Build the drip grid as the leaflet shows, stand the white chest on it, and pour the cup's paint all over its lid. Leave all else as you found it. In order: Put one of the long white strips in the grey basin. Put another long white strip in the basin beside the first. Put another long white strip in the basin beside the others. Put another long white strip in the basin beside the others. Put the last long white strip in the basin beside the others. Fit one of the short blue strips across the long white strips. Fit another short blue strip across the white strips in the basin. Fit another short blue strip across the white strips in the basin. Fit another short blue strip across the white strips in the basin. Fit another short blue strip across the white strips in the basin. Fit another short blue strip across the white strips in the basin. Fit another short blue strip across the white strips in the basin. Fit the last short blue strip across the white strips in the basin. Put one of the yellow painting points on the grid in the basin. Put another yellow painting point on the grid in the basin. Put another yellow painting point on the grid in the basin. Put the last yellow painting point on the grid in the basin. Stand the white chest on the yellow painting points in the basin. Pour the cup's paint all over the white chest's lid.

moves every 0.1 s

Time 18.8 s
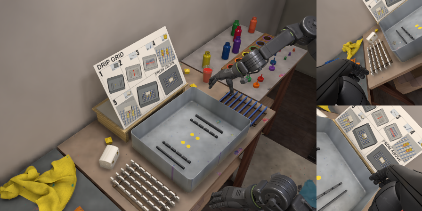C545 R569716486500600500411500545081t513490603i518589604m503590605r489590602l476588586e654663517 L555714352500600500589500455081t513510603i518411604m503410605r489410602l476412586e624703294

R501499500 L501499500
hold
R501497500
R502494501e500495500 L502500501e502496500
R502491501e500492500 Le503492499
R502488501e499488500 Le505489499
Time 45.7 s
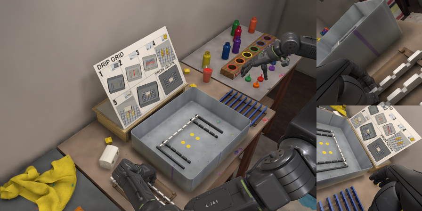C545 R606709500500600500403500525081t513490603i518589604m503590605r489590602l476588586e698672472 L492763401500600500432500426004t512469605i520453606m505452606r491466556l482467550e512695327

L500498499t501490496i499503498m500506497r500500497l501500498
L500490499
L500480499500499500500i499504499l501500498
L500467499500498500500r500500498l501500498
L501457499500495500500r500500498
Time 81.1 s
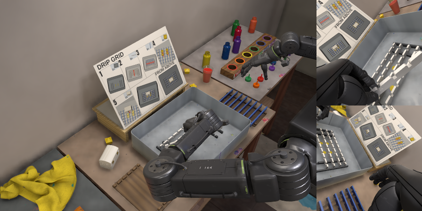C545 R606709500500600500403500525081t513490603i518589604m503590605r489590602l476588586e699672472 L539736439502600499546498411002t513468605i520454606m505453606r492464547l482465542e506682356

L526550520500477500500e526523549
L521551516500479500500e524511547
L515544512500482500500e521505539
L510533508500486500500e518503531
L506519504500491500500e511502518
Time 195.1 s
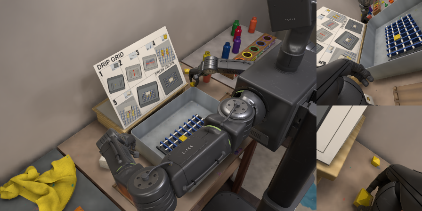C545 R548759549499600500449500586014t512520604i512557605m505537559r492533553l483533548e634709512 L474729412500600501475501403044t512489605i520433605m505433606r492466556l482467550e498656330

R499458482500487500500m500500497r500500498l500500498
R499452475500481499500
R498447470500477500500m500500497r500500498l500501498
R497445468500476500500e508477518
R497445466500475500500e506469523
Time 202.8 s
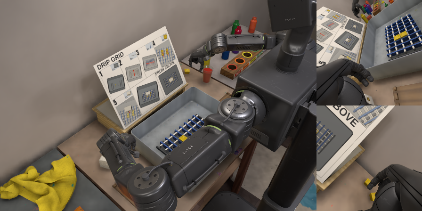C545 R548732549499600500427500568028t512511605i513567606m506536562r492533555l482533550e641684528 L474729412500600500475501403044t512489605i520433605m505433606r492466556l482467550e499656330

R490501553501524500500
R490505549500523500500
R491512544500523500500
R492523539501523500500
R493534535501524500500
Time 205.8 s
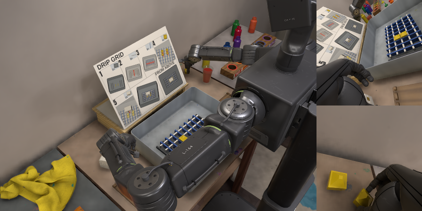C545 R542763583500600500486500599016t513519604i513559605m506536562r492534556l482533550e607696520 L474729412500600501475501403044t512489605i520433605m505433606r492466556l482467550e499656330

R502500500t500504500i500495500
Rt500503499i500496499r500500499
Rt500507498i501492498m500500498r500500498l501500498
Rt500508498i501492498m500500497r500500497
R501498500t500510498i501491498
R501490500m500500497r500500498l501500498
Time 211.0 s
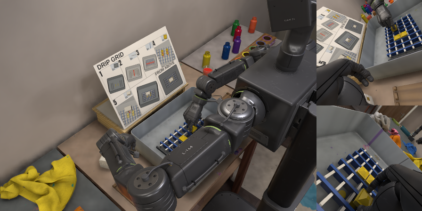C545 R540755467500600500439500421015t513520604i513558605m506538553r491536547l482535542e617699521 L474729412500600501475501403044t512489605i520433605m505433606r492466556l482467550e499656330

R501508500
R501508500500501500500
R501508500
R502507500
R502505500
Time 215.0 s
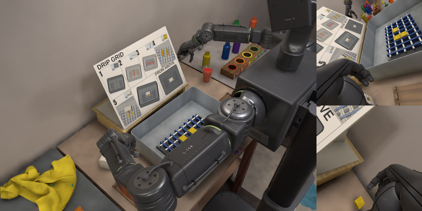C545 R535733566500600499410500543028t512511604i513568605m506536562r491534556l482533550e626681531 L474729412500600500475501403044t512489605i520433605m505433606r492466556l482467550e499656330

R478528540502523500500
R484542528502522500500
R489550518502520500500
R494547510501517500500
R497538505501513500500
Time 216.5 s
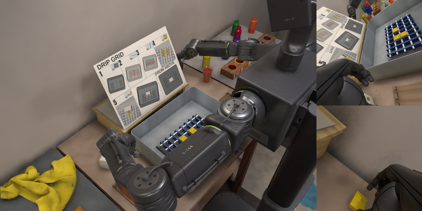C545 R527759580500600500432500574023t512514604i513564605m506536562r491534555l482533550e601690521 L474729412500600501475501403044t512489605i520433605m505433606r492466556l482467550e499656330

R501513499t500499500i500501500
R502509499
hold
hold
Rt500503500i500497500
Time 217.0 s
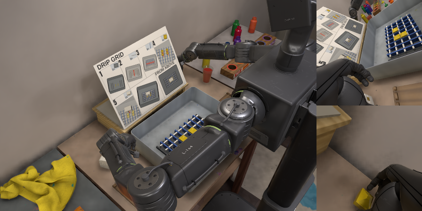C545 R527763580500600500432500573025t512513604i513565605m506536562r491534555l482533550e598692519 L474729412500600501475501403044t512489605i520433605m505433606r492466556l482467550e499656330

Rt500505500i500495500
Ri500495500
Rt500504500i500495500
Rt500504500i500495500
Ri500495500
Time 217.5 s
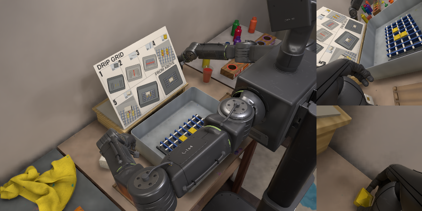C545 R527763580500600500432500573016t512519604i513558606m506536562r491534555l482533550e598692519 L474729412500600501475501403044t512489605i520433605m505433606r492466556l482467550e499656330

Rt500501500i500497500
Rt501503499i501495499
Rt501508498i501491497m500500498r500500498l501500498
Rt501509498m500500497
R502497499t501510498i501491498r500500497
R501490499m500500497l501500498
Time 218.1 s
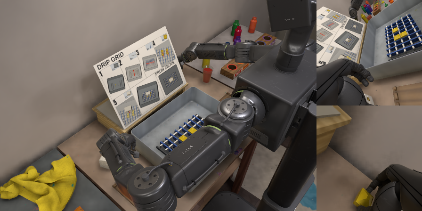C545 R527763580500600500432500573014t513519604i513556605m506536559r492534553l482533548e598692520 L474729412500600501475501403044t512489605i520433605m505433606r492466556l482467550e499656330

R502480499m500500497r500500498
R502468498500497500500r500500498l500500498
R504458496500493500500e527485518
R505447492500488501500m500500497r500500498l500500498e532480521
R508441487500483501500
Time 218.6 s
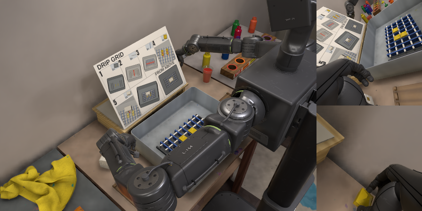C545 R527752579500600500429500570014t513520604i513557605m506536557r492534551l482533546e608687526 L474729412500600501475501403044t512489605i520433605m505433606r492466556l482467550e499656330

R513444477500480500500r500500498l500501498
R519454467499478500500
R525470454499477500500m500501499r500501498
R529484445499477500500
R532493439499477500500
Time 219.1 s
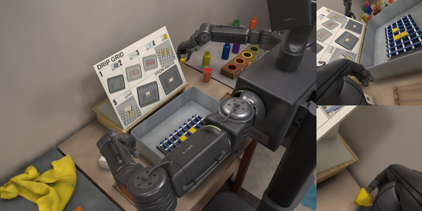C545 R534733566500600501412499547015t513520604i513557605m506537554r492534548l482534544e628681531 L474729412500600501475501403044t512489605i520433605m505433606r492466556l482467550e499656330

R533498437499478499500
R533500436499478499500e541492498
R531501435499479499500e535491497
R525501433498478500500e527493497
R517500430498478500500
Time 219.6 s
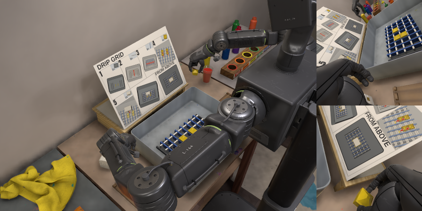C545 R548732537500600502401500514015t513520604i513557605m506537553r492534548l482534543e645678530 L474729412500600501475501403044t512489605i520433605m505433606r492466556l482467550e499656330

R508500429498478500500
R501500428499478500500
R497501428499478499500
R494500428499478500500
R494500428499478500500
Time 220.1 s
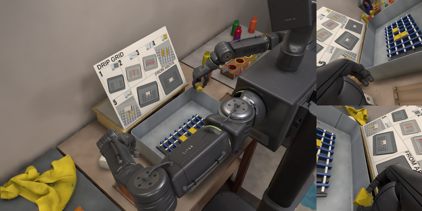C545 R548732507500600501402500482015t513520604i513557605m506537553r492534548l482534543e643682529 L474729412500600500475501403044t512489605i520433605m505433606r492466556l482467550e499656330

R494500429499479500500
R495501430500478500500
R496504433500478500500e464517495
R497513438499478500500
R499524445499479500500
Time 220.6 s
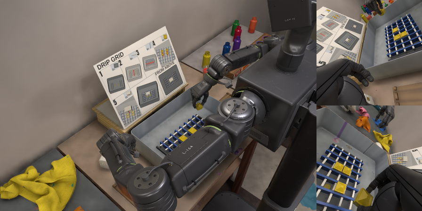C545 R545734477500600501413500451015t513520604i513557605m506537553r492534548l482534543e629690527 L474729412500600500475501403044t512489605i520433605m505433606r492466556l482467550e499656330

R501538455499480500500
R504546465500481500500
R505544475500485500500
R504535483500488501500
R503520490
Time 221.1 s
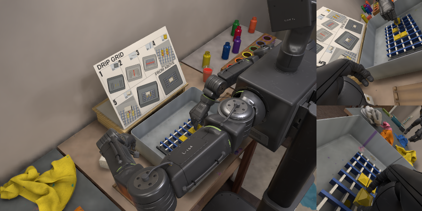C545 R546751462500600501428501430015t513520604i513557605m506537553r492534548l482534543e622698521 L474729412500600501475501403044t512489605i520433605m505433606r492466556l482467550e499656330

hold
R502502499
Rt500509499m500501499r500501499l500501499
hold
R501500500
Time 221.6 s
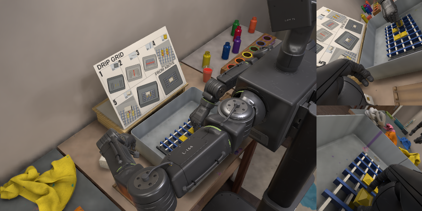C545 R546753461499600500430500429015t513520604i513557605m506538553r492535547l482535543e622699521 L474729412500600501475501403044t512489605i520433605m505433606r492466556l482467550e499656330

R501504500
R501507500500499501500
R501510500
R501509500
R501508500
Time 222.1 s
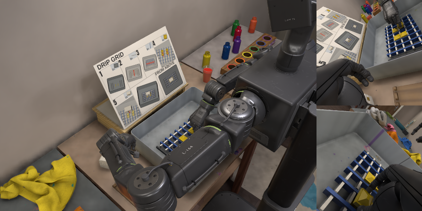C545 R546756461499600500431499428015t512520605i513557605m506538552r492535547l482535542e622700520 L474729412500600501475501403044t512489605i520433605m505433606r492466556l482467550e499656330

R501507500
R501507500
R502507500
hold
hold
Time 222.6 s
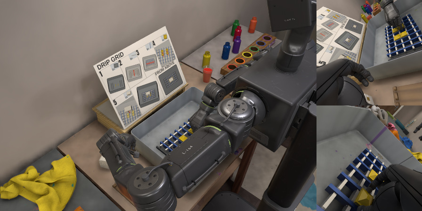C545 R546759461499600500431499428015t512520605i513557605m506538552r492535547l482535542e622701519 L474729412500600501475501403044t512489605i520433605m505433606r492466556l482467550e499656330

hold
R501500500
hold
Rt501507498i501493498r500501500 L501499501499499500500t500502500i500497500m500497500
R501499500t500502500i500498500 L498502503499494500500t500508500i500492500m500492500
R501498500t500499500i500501500r500499500 L495504506499489500500t500513500i500487500m500487500
Rt500499500i500501500r500499500 L492507508498483499500t500514500i500486500m500486500
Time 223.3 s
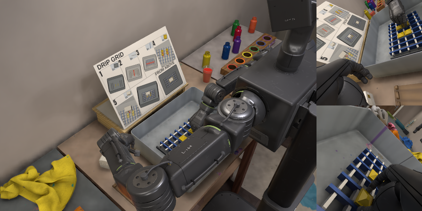C545 R546760461499600500431499428017t512519605i513558606m506538552r492536547l482535542e622701519 L473729413501600500481500402057t512495605i520426606m505426606r492466556l482467550e498656330

R501498500t500498500i500502500 L490508509498480499500
R501498500t500498500i500502500 L489509510498479499500
R501496500t500495500i500506500m500499502r500500501l500500501 L489509511498478499500
R502489500t500496500m500499505r500499503l501498502 L489509511498478499500
R502480501m500498506r499501504l500499503 L489509511498478499500
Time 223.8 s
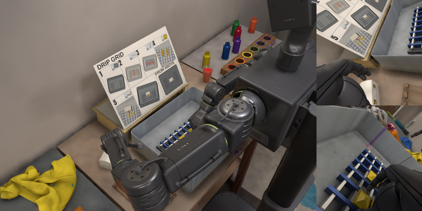C545 R546757461499600500431499428024t512514605i513564606m506537555r492534549l482534544e622701519 L468734417504600496515496401077t512505605i520416605m505416606r492466556l482467550e495657334

R505470506500502500500t501499500m500499506r500499505l500498505 L489509510497478499500
R509463513500505500500t501500500m499500505 L489509510497477499500
R515456524500508500500r500500502 L489509510498477499500e487500516
R520453534499510500500m500500502r500500502l501500502 L489509511498477499500e486499518
R524456544499512500500 L488508511498478500500
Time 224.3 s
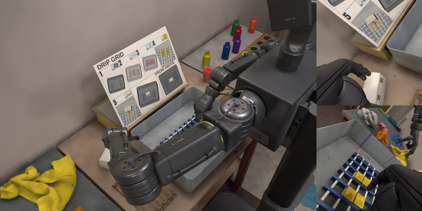C545 R550742468498600500425499434024t513514605i513565605m505537561r492534553l482533548e629693525 L463738421507600495543492410077t512505605i520416605m505416606r492466556l482467550e490657340

R526465551500513500500m500500501r500500502 L488508511498478499500
R526477558500513499500l500500501 L488509511498477499500
R525487563500513499500r500500501 L488509510498477499500
R524494565500513499500 L488509510497477499500
R525498566500513500500 L489509510497478499500
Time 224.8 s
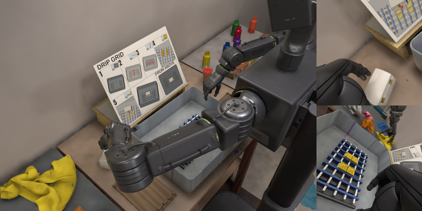C545 R561732495499600500413499451024t513514605i513565605m505537562r492534555l482533550e650678529 L457743426511599494572487432077t512505605i520416605m505416606r492466556l482467550e485658348

R528498565500514500500 L488509510498478499500
R531497562500514500500 L489510510498478499500
R538494553500513499500 L488509510498477499500
R542492543500512499500 L489509510497478499500
R540491530501509499500 L489508509498480499500e491504527
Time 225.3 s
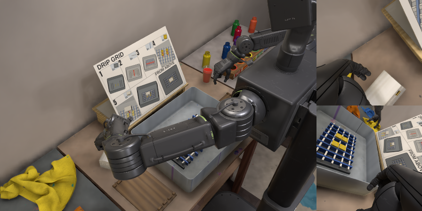C545 R576730519500600500405499469024t513514605i513565605m505537562r492534555l482533550e667665524 L452747431516599495590484459077t512505605i520416605m505416606r492466556l482467550e481661358

R532492520501507500500 L491507508498483500500
R520494510 L494505504499488500500
R509497504500502500500
hold
hold
hold
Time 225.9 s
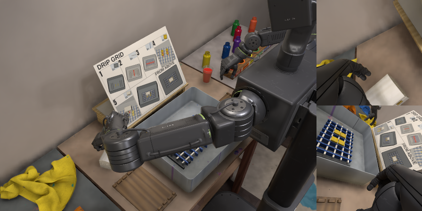C545 R583728523500600500404500473024t513514605i513565605m505537562r492534555l482533550e673659520 L450749433517599495594483472077t512505605i520416605m505416606r492466556l482467550e479662364

hold
hold
hold
R500500499 L500499499
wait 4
Lt501501500i499499500r500501504
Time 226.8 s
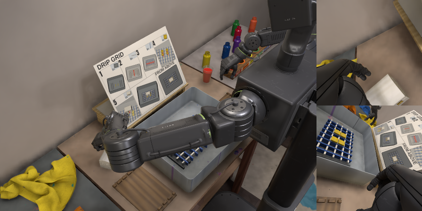C545 R583729523500600500404500473024t513514605i513565605m505537562r492534555l482533550e673659520 L450749433517599495594483472077t512505605i520416605m505416606r492466556l482467550e479662364

Lt501503499i498497499m499497499r499501519l501503511
Lt500505499i498496499m498495500r497478542l499492532
Li498496499m498495500r497454543l495465540
Lt500503499r498445527l493447526
Li500499500r500466508
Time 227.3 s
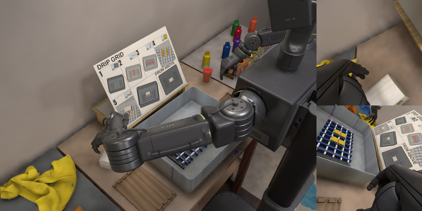C545 R583729523500600500404500473024t513514605i513565605m505537562r492534555l482533550e673659520 L450749433517599495594483472081t512510603i517411604m503411606r489422604l477430592e479662364

Lr501484499l499476496
Lr500492499l500489495
L501503499t500495501i500505501m500504499r500500499l500498499
L501510499
L502516499t500493501i500505501m500504500r500503499l500503502
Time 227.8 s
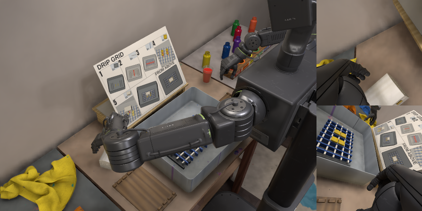C545 R583729523500600500404500473024t513514605i513565605m505537562r492534555l482533550e673659520 L450751432517599495594483472078t513506604i518415605m503415605r490415603l477418589e479663364

L502520500t500497500i500503500m500501500r500504500
L502520500t500494501i500503500m500502500r500503500
L501520499t500499500i500502500m500502500r500502500
L501518499t500496500i500501500m500501500r500501500
L501517499t500501500m500503500
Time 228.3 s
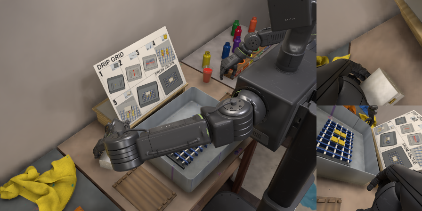C545 R583729523500600500404500473024t513514605i513565605m505537562r492534555l482533550e673659520 L450759433517598495594483472070t513500605i518419605m503417605r490418602l477418589e479667368

L501514499m500502500
hold
hold
hold
Lt500496500i500505500m500505500r500504500l500502501
hold
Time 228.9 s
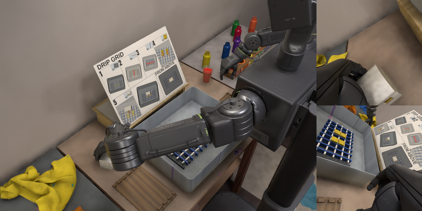C545 R583729523500600500404500473024t513514605i513565605m505537562r492534555l482533550e673659520 L450762432517599495594483472070t513502605i518420605m503419605r490419602l477418589e479669369

Li500505500m500505500r500504500l500503501
Lt500497500i500505500m500505500r500505500l500504502
Lt500497500i500505500m500505500
Lt500497500i500505500m500505500r500505500l500506501
Lt500497500i500505500m500505500r500505500l500507501
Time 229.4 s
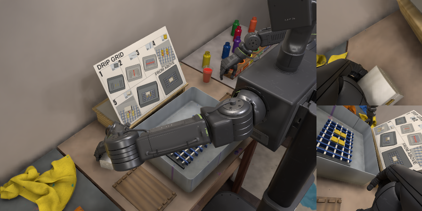C545 R583729523500600500404500473024t513514605i513565605m505537562r492534555l482533550e673659520 L450762432517599495594483472056t513496605i518428605m503427605r490426602l476424591e479669369

Lt500497500i500505500m500505500r500505500l500506500
Lt500501500i500501500m500501500r500506500l500505500
Lt500494500i500502500
Lt500487500i500505500m500501500
Lt500483499i500507499m500503499
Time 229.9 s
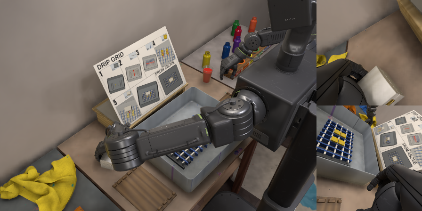C545 R583729523500600500404500473024t513514605i513565605m505537562r492534555l482533550e673659520 L450762432517599495594483472053t513495605i518430605m503429605r490432602l477432592e479669369

Lt500486499m500504499
Lt500485499i499509499m501507499r500503499l500502500
hold
Lt499486499
hold
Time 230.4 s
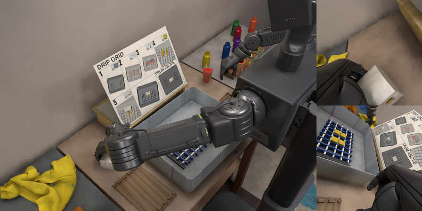C545 R583729523500600500404500473024t513514605i513565605m505537562r492534555l482533550e673659520 L450762432517599495594483472050t514493605i518431605m503430605r489432602l476433592e479669369

hold
L500490500
L501481500
L507469502500502500500
L516463504500503500500e500482488
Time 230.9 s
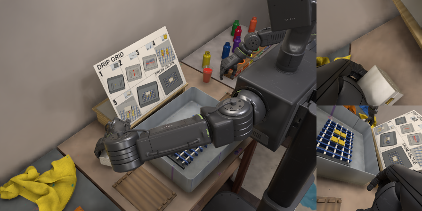C545 R583729523500600500404500473024t513514605i513565605m505537562r492534555l482533550e673659520 L451756433516599495594483471050t513493605i518431605m503430605r489432602l477433592e479667367

L528456508500506500500e501481486
L537453511500507500500e501481488
L545453514500508500500e501484491
L551456515500509499500e500486496
R501499499 L557466517500510499500
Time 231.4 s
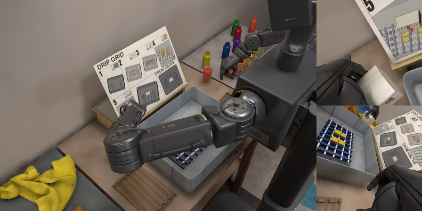C545 R583729523500600500404500473024t513514605i513565605m505537562r492534555l482533550e673659520 L468737438515599494591483461050t513493605i518431605m503430605r489432602l477433592e480659362

L562477518499510499500
L565488520499510500500
L567495521500510499500t498486499r501503500
L568498521500510499500e493505542
L568500521500509499500e492497552
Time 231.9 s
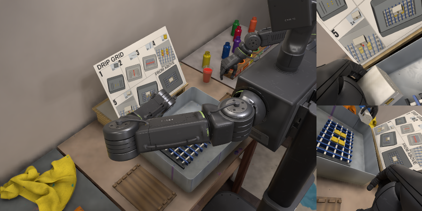C545 R583729523500600500404500473024t513514605i513565605m505537562r492534555l482533550e673659520 L493732446514599491585483450050t513493605i518431605m503430605r490431602l477433592e478660371

L568501520500510500500e495489566
L567505520500510500500e499484575
L564512519500510500500e507487581
L562521519500509499500e516490586
L556529517500508499500e525499583
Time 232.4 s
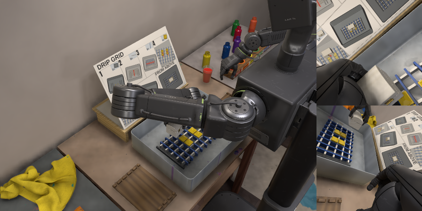C545 R583729523500600500404500473024t513514605i513565605m505537562r492534555l482533550e673659520 L523737455513599489576483437050t513493604i518431605m503430605r490431602l477433592e479656403

L550532515500508499500e527510569
L540529511500507500500e524519549
L530522507500505500500e519522531
L518513503e510514516
hold
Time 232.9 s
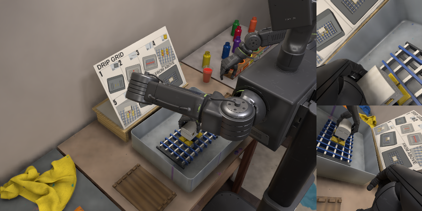C545 R583729523500600500404500473024t513514605i513565605m505537562r492534555l482533550e673659520 L538748459512599488571483432050t513493604i518431605m503430605r490431602l477433592e489662425

hold
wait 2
L500499499500501500500
L500501499
L500504499501501501500
L499506499502501502500
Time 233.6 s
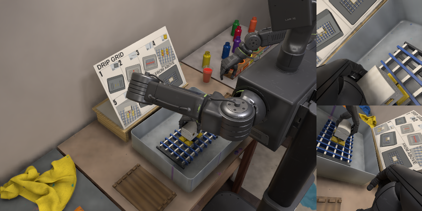C545 R583729523500600500404500473024t513514605i513565605m505537562r492534555l482533550e673659520 L538748459512599488570483431050t513493604i518431605m503430605r490431602l477433592e489662425

L499507499502502502500
L499507498
L500506498501501501500
L500506498
L500505499
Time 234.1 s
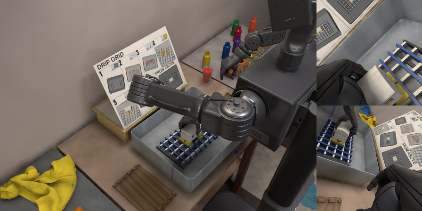C545 R583729523500600500404500473024t513514605i513565605m505537562r492534555l482533550e673659520 L538751459510599489569486429050t513493604i518431605m503430605r490431602l477433592e489665425

L500504499
hold
L500502499t501486499r500503500
hold
hold
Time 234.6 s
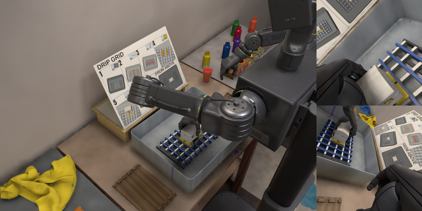C545 R583729523500600500404500473024t513514605i513565605m505537562r492534555l482533550e673659520 L538752460509599490569486429050t512493604i518431605m503431605r490432602l477433592e490666425

hold
L500499499
hold
hold
hold
R500490498 Lt500491500i499505500m501503500r500502500
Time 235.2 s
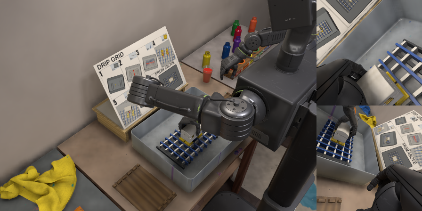C545 R583729523500600500404500473024t513514605i513565605m505537562r492534555l482533550e673659520 L538752460509599490569486429050t513493604i518431605m503431605r490432602l477433592e490666425

R500480498t500498500i500503500 L500499498t500498500i500501500m500501500r500501500
R500470500t500492500i500508500 L500491498t500501500i500499500m500499500r500499500l500499500
R500467502500501501500t500487500i500513500 L500482498t500501500i500499500m500498500r500498500l500498500e500481504
R501477503497506504500t500483500i500517500 L500471498t500502500i500498500m500497500r500497500l500497500e503464510
R501489504495512508500t500487500 L498465497t500502500i500497500m500497500r500497500l500496500e506450512
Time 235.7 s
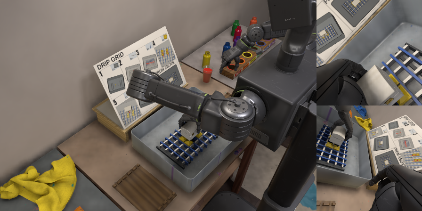C545 R583718524497600499403497477047t513499605i513581606m505537562r492534555l482533550e676655519 L537746459509599490569486429055t513496604i518429605m503428606r490430602l477431592e489660426

R502501505493517510500 L490461492500503501500t500507500i500491500m500491500r500491500l500490499e497446497
R502507507493519511500 L479461486501505501500t500512499i500486499m501486499r500488500l500485496e489450477
R502509507493519512500 L463469479502508501500i500490500r500489500e477462450
R501509507493519512500 L450479475502510501500t500504500m500495500e470478426
R501509507494519512500 L441490474502510501500r500497500l500498499e469495408
